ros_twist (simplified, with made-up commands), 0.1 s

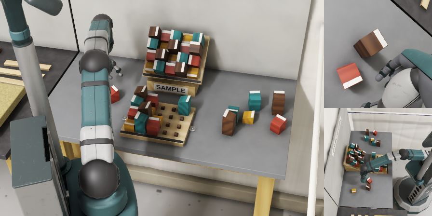R 203 631 94, 45 -32 -83, -56 63 -54, 32, tips 15 15 125, 15 79 126, 7 44 74. Base. Camera 52 -913 1270, 16 73 -66, 97 -25 -4

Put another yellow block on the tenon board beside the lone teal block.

twist: {linear: {x: -0.046, y: 0.154, z: -0.021}, angular: {x: 0.57, y: 0.21, z: -1.25}}
gripper: {position: 0.032}
thumb: {thumb_x: 0.000, thumb_y: 0.000, thumb_z: 0.000}
index: {index_x: 0.000, index_y: 0.000, index_z: 0.000}
middle: {middle_x: 0.000, middle_y: 0.000, middle_z: 0.000}
cmd_vel: {linear: {x: 0.000, y: 0.000}, angular: {z: 0.00}}
